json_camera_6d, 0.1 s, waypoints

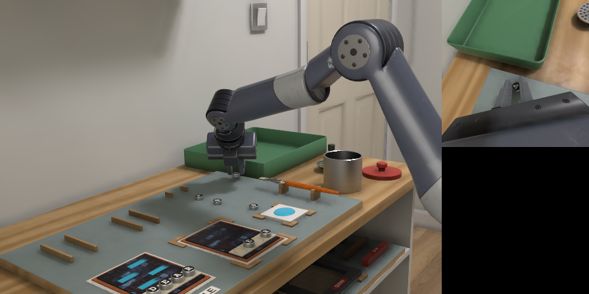R 36 53 1299, 12 59 80, 99 -1 -14, 18. Camera 414, -4 -97 -25
{"arm": {"position": [0.036, 0.053, 1.299], "rotation": [0.071, -0.809, 0.583, 0.991, -0.011, -0.137], "gripper": 0.018}}

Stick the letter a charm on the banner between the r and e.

{"arm": {"position": [0.036, 0.029, 1.267], "rotation": [-0.050, -0.807, 0.589, 0.999, -0.050, 0.015], "gripper": 0.015}}
